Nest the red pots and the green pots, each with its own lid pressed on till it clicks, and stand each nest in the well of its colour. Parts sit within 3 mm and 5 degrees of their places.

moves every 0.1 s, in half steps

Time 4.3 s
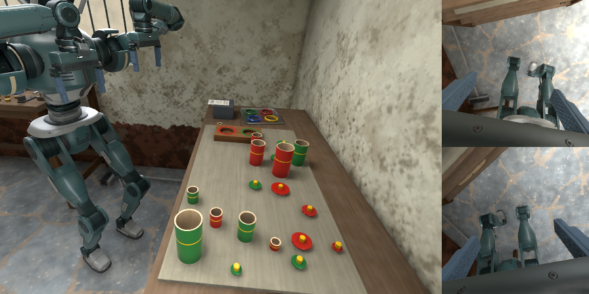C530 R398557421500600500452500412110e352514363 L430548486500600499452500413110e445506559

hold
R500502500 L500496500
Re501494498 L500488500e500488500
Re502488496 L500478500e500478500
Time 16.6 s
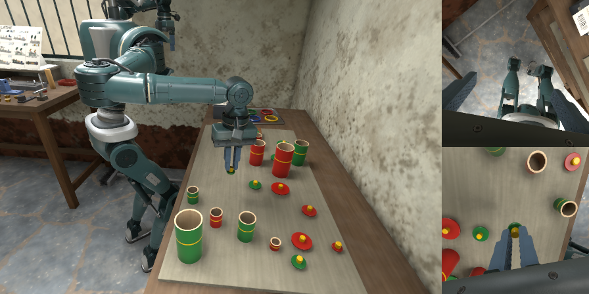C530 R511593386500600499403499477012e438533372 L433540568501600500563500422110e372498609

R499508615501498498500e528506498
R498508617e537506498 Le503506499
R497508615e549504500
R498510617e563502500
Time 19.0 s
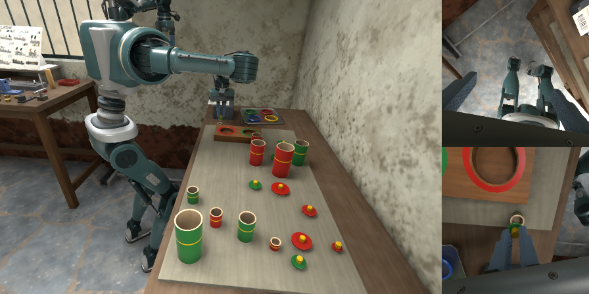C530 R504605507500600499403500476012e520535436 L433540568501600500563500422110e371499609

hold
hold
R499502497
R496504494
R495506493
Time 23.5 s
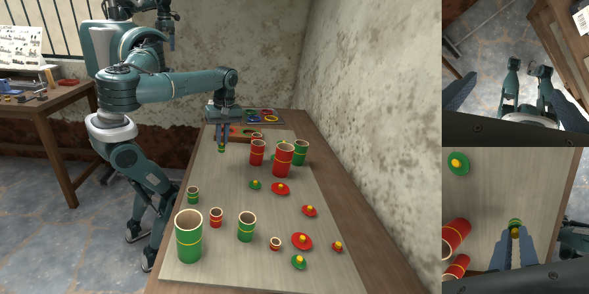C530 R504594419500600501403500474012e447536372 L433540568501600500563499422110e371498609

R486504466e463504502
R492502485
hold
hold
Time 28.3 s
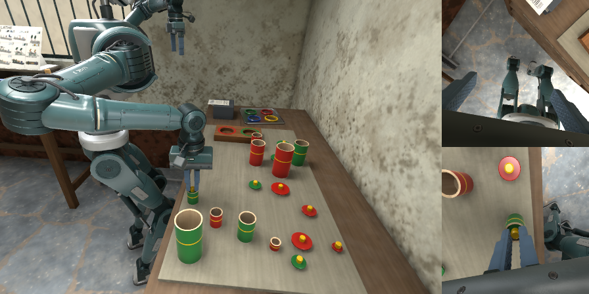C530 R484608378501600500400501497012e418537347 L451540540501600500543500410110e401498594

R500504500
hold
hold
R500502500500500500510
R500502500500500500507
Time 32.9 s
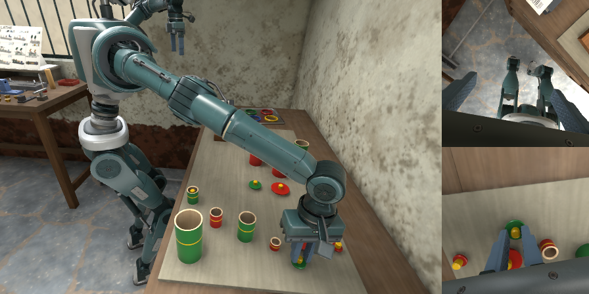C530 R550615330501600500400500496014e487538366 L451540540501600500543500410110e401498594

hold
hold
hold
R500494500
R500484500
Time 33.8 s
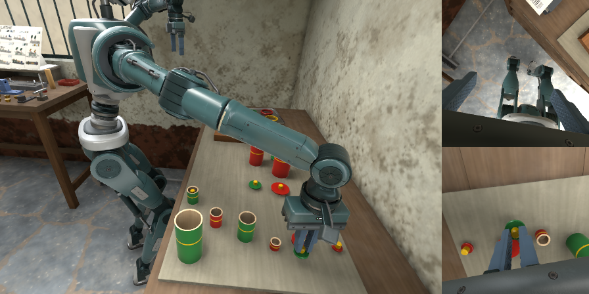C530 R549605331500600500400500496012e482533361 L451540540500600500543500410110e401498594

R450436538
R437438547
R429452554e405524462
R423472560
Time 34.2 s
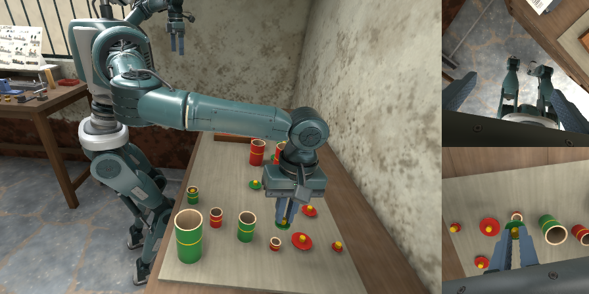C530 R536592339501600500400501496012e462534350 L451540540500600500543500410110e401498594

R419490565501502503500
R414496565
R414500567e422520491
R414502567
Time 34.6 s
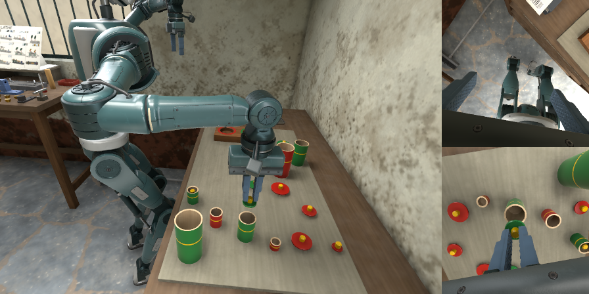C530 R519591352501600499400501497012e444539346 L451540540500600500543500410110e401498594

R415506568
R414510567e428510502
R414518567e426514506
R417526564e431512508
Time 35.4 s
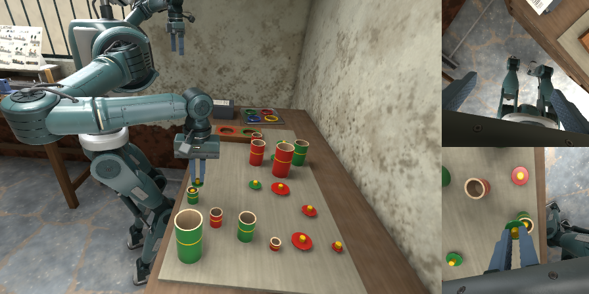C530 R487598376500600500400500497012e418542348 L451540540501600500543500410110e401498594

R480510514
R493504505
R499502502500500500500
hold
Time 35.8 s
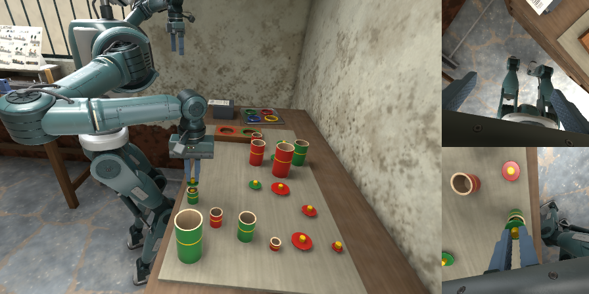C530 R484599378500600500400500497012e415542348 L451540540501600500543500410110e401498594

R500500500
R500502500
R497508501
R497514501
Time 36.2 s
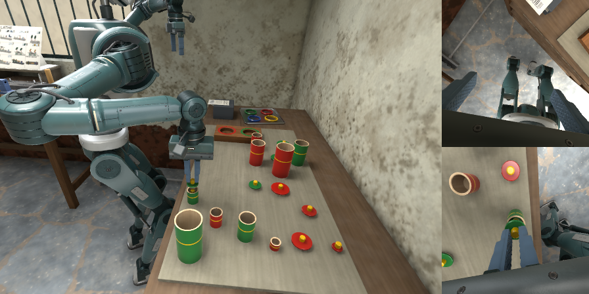C530 R484600378500600500400500497012e415542348 L451540540501600500543500410110e401498594

R499518502
R500518500
R500514500
R500510500
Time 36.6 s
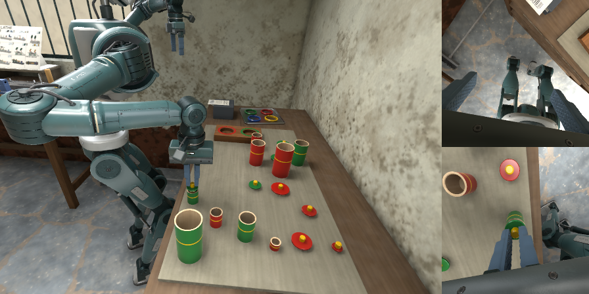C530 R484604378500600500400500497012e415542348 L451540540501600500543500410110e401498594

R500510500
R500510500
R500508500
R500508500e499508502
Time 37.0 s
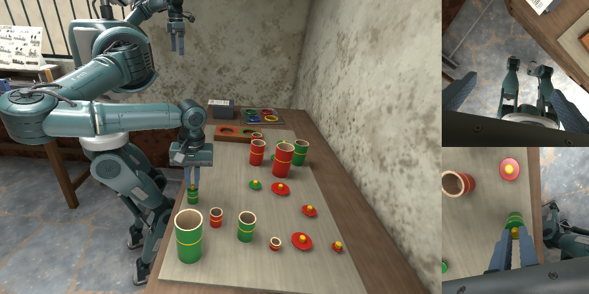C530 R484605378500600500400500497012e416542348 L451540540501600500543500410110e401498594

R500510500
R500514500
R500516500
R499514497
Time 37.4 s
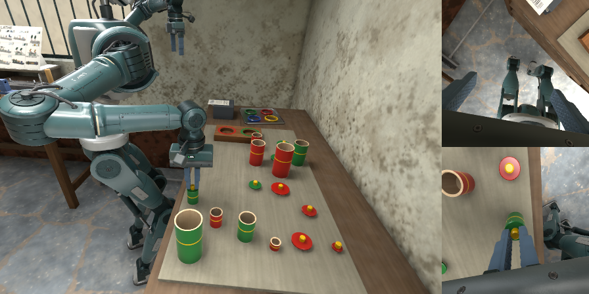C530 R484606379501600500400501497012e416543348 L451540540501600500543499410110e401498594

hold
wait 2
R500498500
R501484498
R504462496
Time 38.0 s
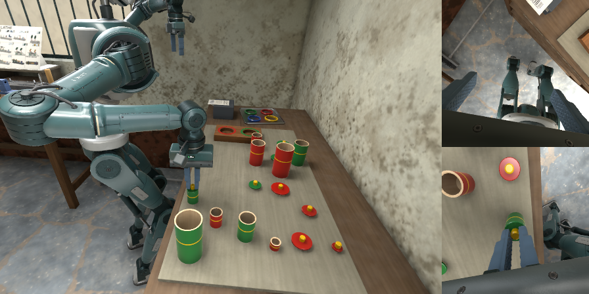C530 R484606378500600500400500497012e416543348 L451540540501600500543500410110e401498594

R512444490e505498498
R529434478e521500495
R544430466e536498491
R556434454e550494489
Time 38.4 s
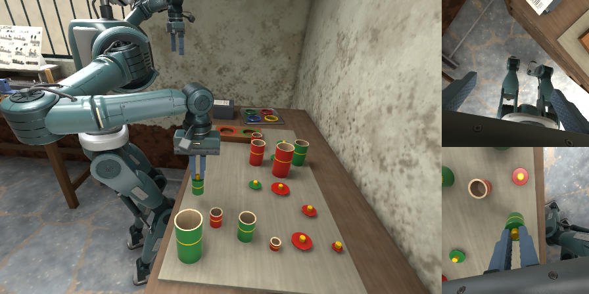C530 R490593374500600500400500497012e420542347 L451540540501600500543500410110e401498594

R564444447
R569456441
R570470439
R573486438e564492496
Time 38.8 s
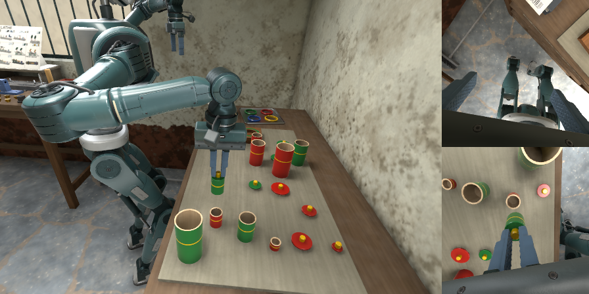C530 R504583362500600500400500497012e432539345 L451540540501600500543500410110e401498594

R573500438
R563508444
R552512454
R536512468
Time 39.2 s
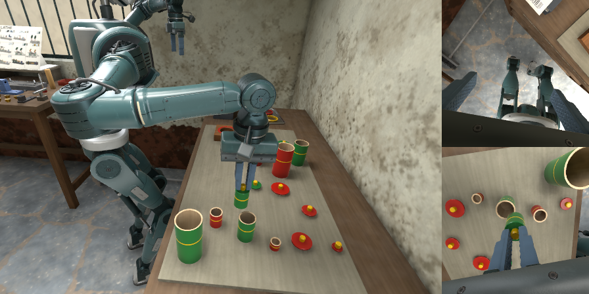C530 R517583351500600500400500497012e443537346 L451540540501600500543499410110e401498594

R524510478
hold
R504502496
hold
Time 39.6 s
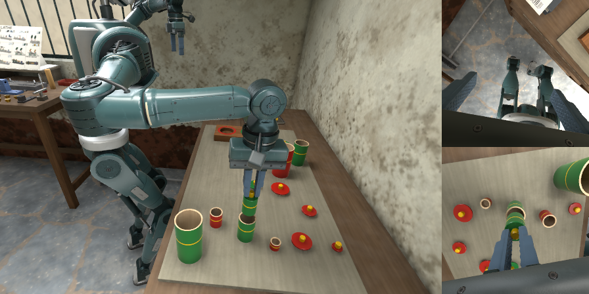C530 R521585348500600500400500497012e446536346 L451540540501600500543499410110e401498594

hold
R497506501
R496512500498500499500
R496516498
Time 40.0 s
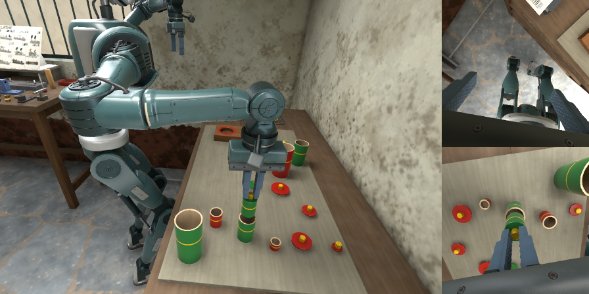C530 R520586348500600499400500497012e446536346 L451540540501600500543500410110e401498594

R498518499
R500516500e497510501
R500512500e502510501
R500508500e500502500
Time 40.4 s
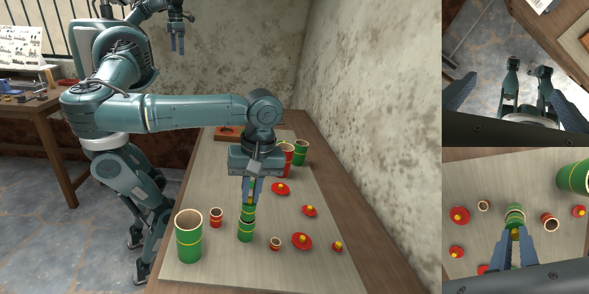C530 R520589348501600499400501497012e445537346 L451540540501600500543500410110e401498594

R500508500
R500510500
R500512500
R498518499
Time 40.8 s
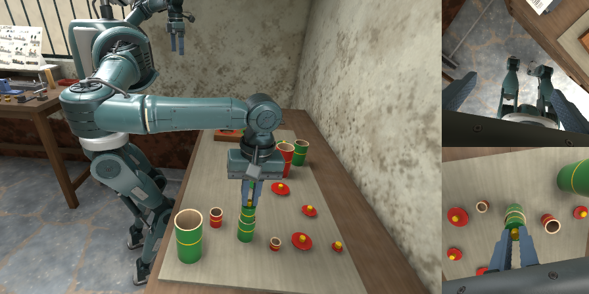C530 R520591348501600499400501497012e445537346 L451540540501600500543500410110e401498594

R500524500
R500532500
R500538500
R499534497
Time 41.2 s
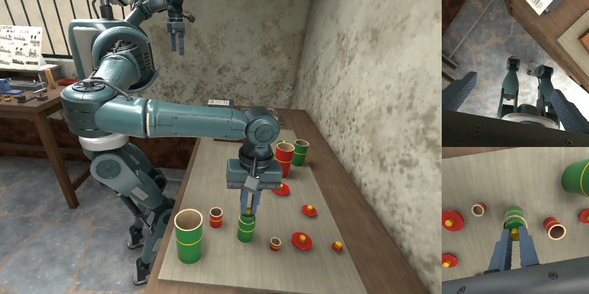C530 R520598348501600499400501497012e445537346 L451540540501600500543500410110e401498594

R501526498498500499500
R500516500
R499510502
R500508500
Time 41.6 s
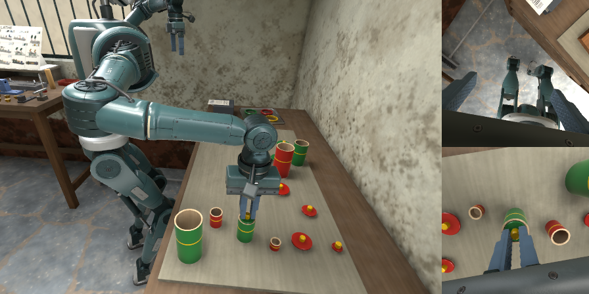C530 R520602348501600498400501497012e446537346 L451540540501600500543500410110e401498594

R500508500
hold
hold
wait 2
R500500500500500500510
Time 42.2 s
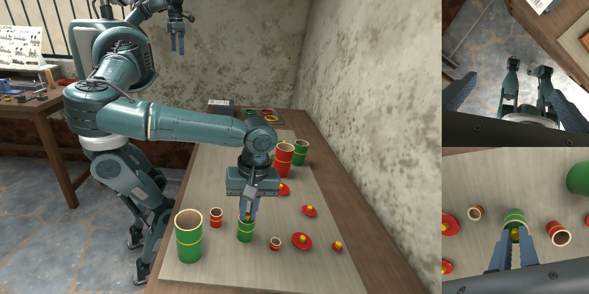C530 R520603348501600499400501497012e446537346 L451540540501600500543500410110e401498594

R500500500500500500504
hold
hold
R500498500
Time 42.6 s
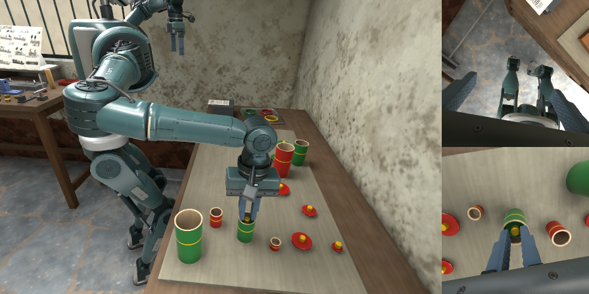C530 R520603348501600499400501497016e446537346 L451540540501600500543500410110e401498594

R500488500e502510501
R499474502501500503500
R501460507
R504454515
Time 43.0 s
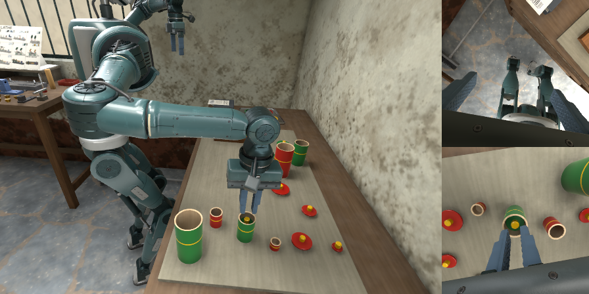C530 R520597349500600499400500497016e446537346 L451540540501600500543500410110e401498594

R512466535
R517486555500500500516
R524506579
R527518594
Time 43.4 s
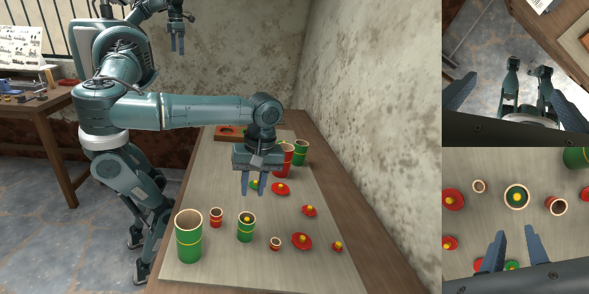C530 R524594362500600499400500497032e450536347 L451540540501600500543500410110e401498594

R532530603
R530538602503500499500
R529544599
R526546596
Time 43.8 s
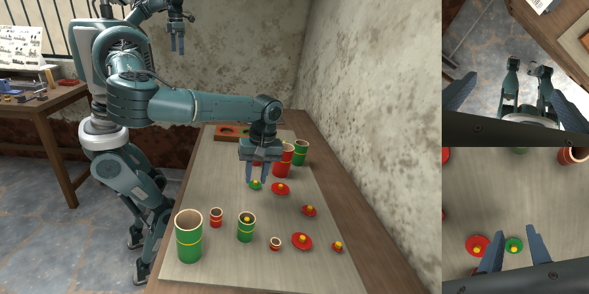C530 R530602383500600500400500497032e462533350 L451540540501600500543500410110e401498594

R526544584
R521540571
R515530547
R509520531
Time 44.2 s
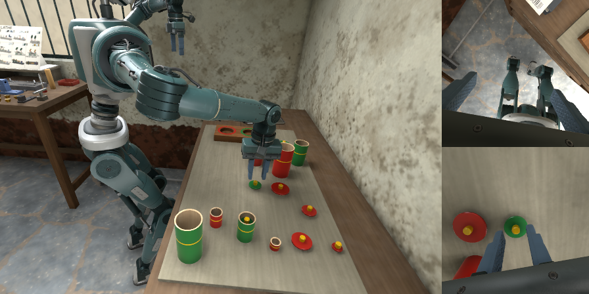C530 R533610396500600500400500497032e474532355 L451540540501600500543500410110e401498594

R504510515
hold
hold
hold
R499506497
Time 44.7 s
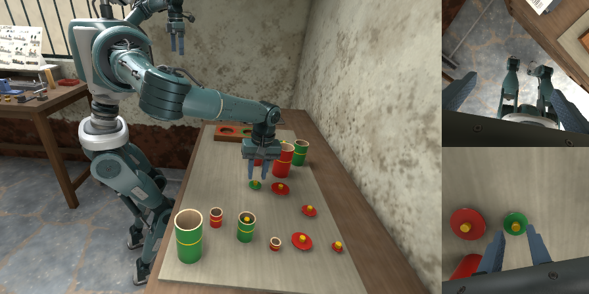C530 R533611397500600500400500497032e475532356 L451540540501600500543500410110e401498594

R497514496
R498520495
R499520497
R500518500
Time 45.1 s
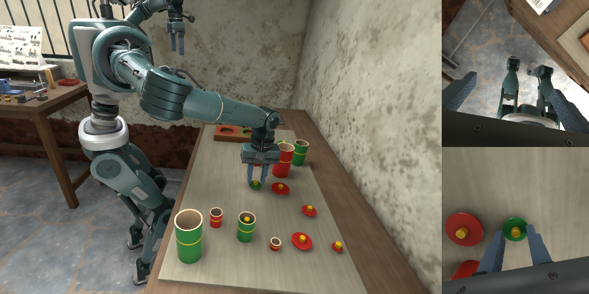C530 R533615396500600500400500497032e476533356 L451540540501600500543500410110e401498594

R500512500501500498500
hold
hold
hold
R500500500500500500468
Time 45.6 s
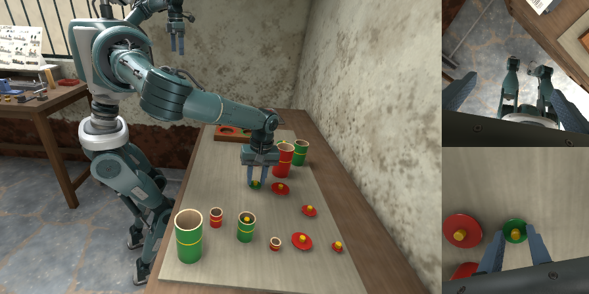C530 R533616396500600500400500497032e476533357 L451540540501600500543500410110e401498594

hold
hold
hold
hold
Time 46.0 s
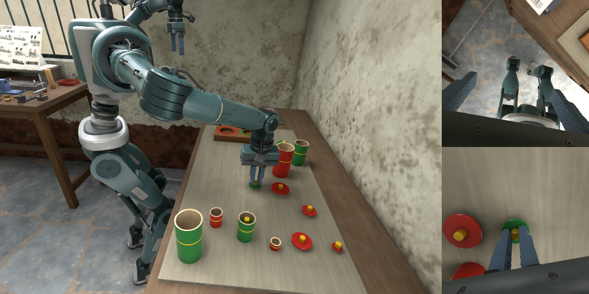C530 R533616396500600500400500497012e476533357 L451540540501600500543500410110e401498594

hold
R500494500
R498484499
R497470492
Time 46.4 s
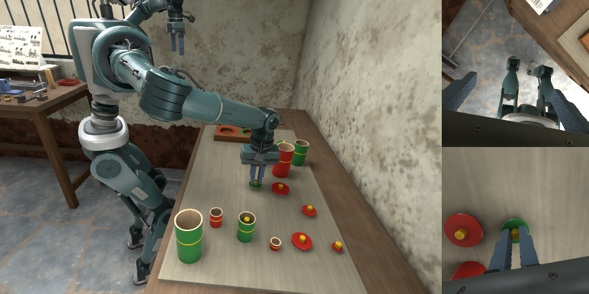C530 R533614396500600500400500497012e475533356 L451540540501600500543500410110e401498594

R495456479
R490446462
R484442443e446508478
R480440428e440516477
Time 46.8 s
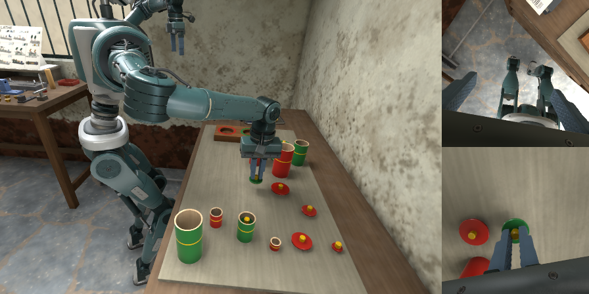C530 R531604389501600500400501497012e467533352 L451540540501600500543499410110e401498594

R475442419
R475448414499500502500
R476458412
R476474412
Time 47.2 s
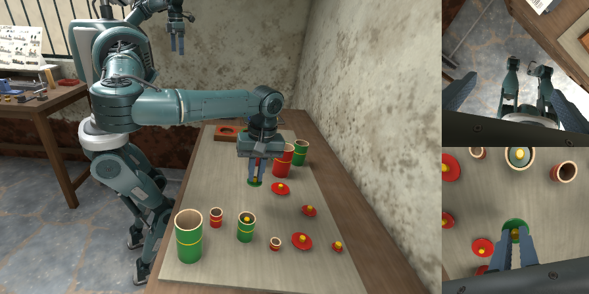C530 R526593371501600501400501497012e455536348 L451540540501600500543499410110e401498594

R474490409
R474502413e461512494
R478508422
R484512443
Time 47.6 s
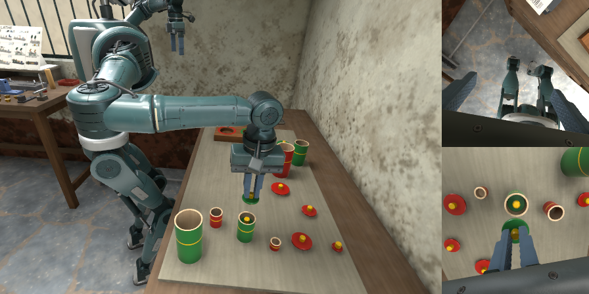C530 R522592354501600500400501497012e447538346 L451540540501600500543500410110e401498594

R488512461
R493508479
R498502490
hold
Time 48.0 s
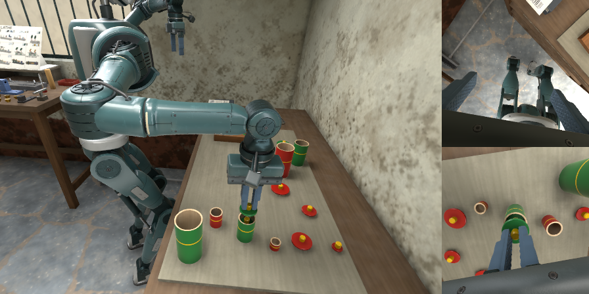C530 R520594348500600500400501497012e445538346 L451540540501600500543500410110e401498594

hold
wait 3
R501500503
hold
hold
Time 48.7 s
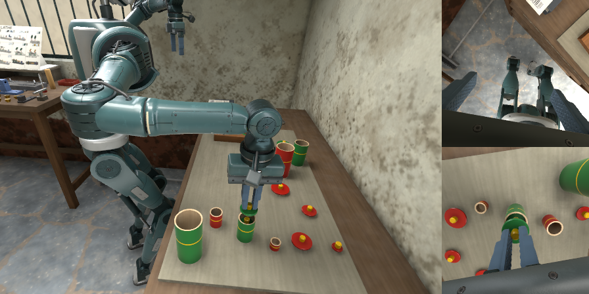C530 R521594348501600500400501497012e445538346 L451540540501600500543500410110e401498594

hold
R499506497
R497514496
R497518496
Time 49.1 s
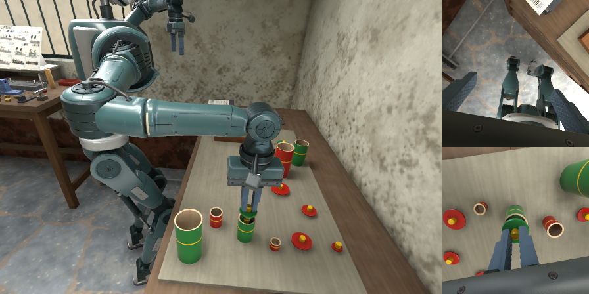C530 R520596348500600500400500497012e445537346 L451540540501600500543500410110e401498594

R498518499
R500516500
R500514500
R500510500
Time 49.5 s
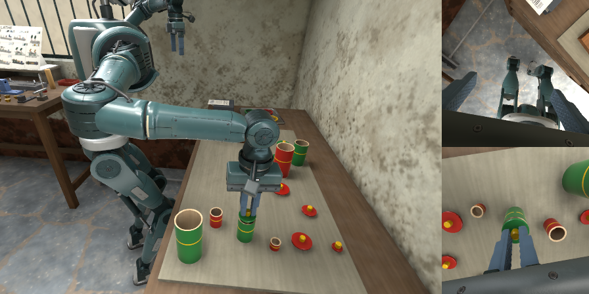C530 R520599348500600500400500497012e445537346 L451540540501600500543500410110e401498594

R500508500
R500508500
R500510500
R500512500
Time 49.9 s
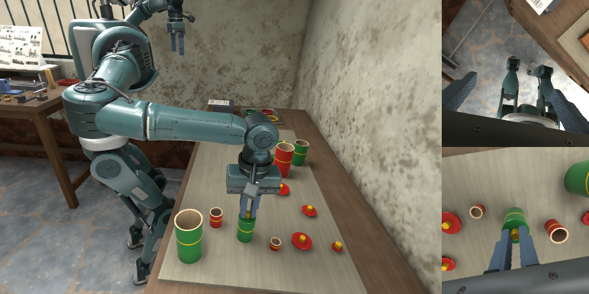C530 R520601348501600500400501497012e446537346 L451540540501600500543499410110e401498594

R500512500
R499516497e502510501
R499520497e502510501
R499522497
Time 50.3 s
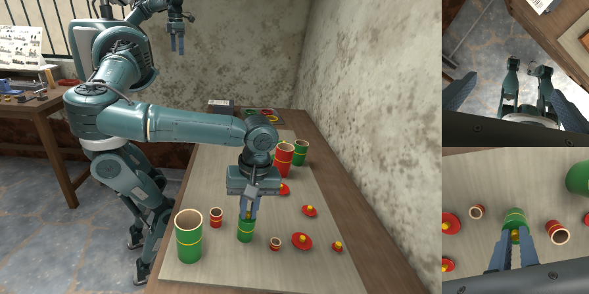C530 R520602348501600500400501497012e446538346 L451540540501600500543499410110e401498594

R499520497
hold
R499516497
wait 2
R499504497501500503500
R500490500
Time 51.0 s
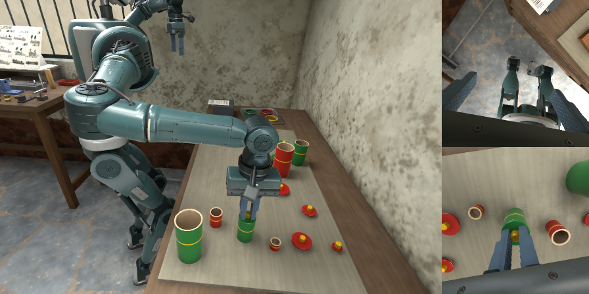C530 R520602348500600501400500497012e446538346 L451540540501600500543499410110e401498594

R505468507
R514446522
R530440544
R543444561
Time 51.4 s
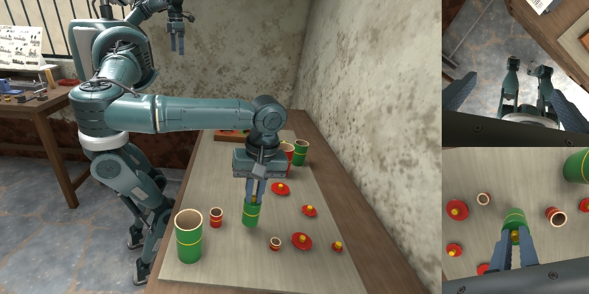C530 R524592354500600500400500497012e449537346 L451540540501600500543500410110e401498594

R552446570
R556446577
R555446578
R555446578
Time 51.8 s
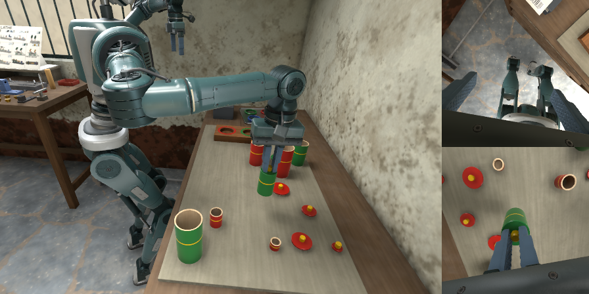C530 R535580370499600500400499497012e462533350 L451540540501600500543500410110e401498594

R555448578
R555450578
R557450579
R557454579
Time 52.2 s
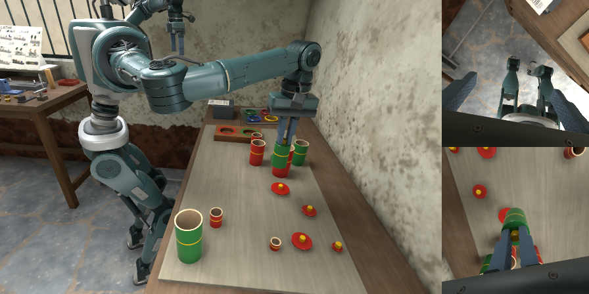C530 R546569386499600500400499497012e477529357 L451540540501600500543500410110e401498594

R558468582e568474551
R560486586e567470558
R562496586
R563500589
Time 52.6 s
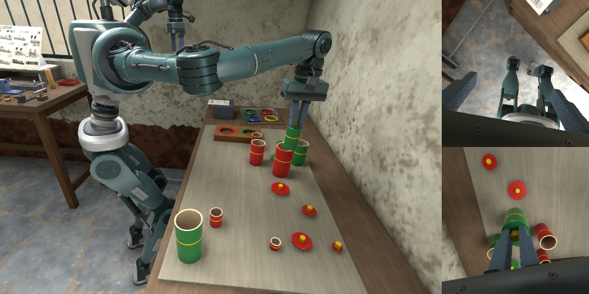C530 R558566404499600500400499497012e491524370 L451540540501600500543500410110e401498594

R561504588
R563506589
R562510586
R559514585501500498500
